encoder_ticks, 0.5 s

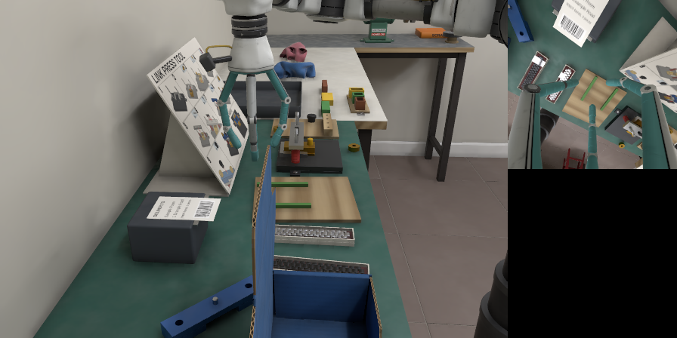R joints 96 28 -81 91 -89 101 -34, 531 -39 149, -2 -2 -100, 12 -99 1, 64, tips 0 -38 199, 33 19 200, -33 19 199. Torso joints 281. Base. Camera 410 744 480, 14 -89 -43, -99 -15 -2
3145,2371,1131,3085,1038,3200,1661,64,0,-38,199,33,19,200,-33,19,199,281,0,0,2048

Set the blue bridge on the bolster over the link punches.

3120,2166,1109,2922,999,3148,1482,64,0,-39,199,33,20,200,-34,20,199,281,0,0,2048
